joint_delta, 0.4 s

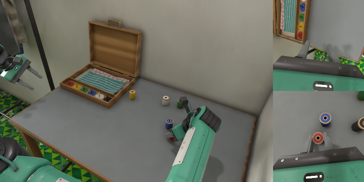R joints 103 99 -99 90 -60 77 -66, 464 -626 33, 34 48 -81, 81 -58 -1, 29. L joints 117 31 -95 128 -93 67 -3, 456 -4 142, 40 -33 -86, -86 18 -47, 51. Torso joints 457. Base. Camera -118 -672 676, 75 26 -61, 33 -95 0

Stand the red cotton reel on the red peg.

R506498525499496525516496 B500500500
